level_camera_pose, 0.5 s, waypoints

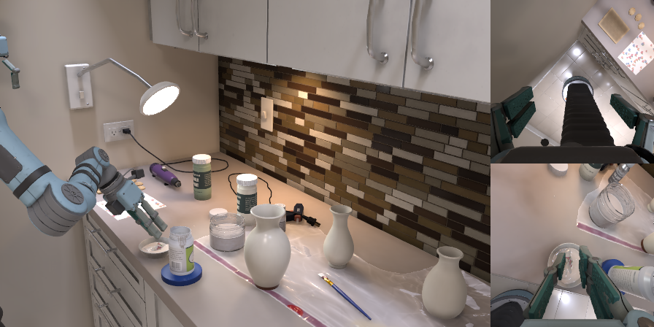R -232 554 1150, 54 82 18, 72 -34 -60, 24. L -737 250 1473, 0 100 0, 98 0 -21, 120. Camera 617, 0 31 95, 100 0 0
R442638538554582518572466440024 L316563618500600500598500479120

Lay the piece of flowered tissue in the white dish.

R441623537554582518572466440082
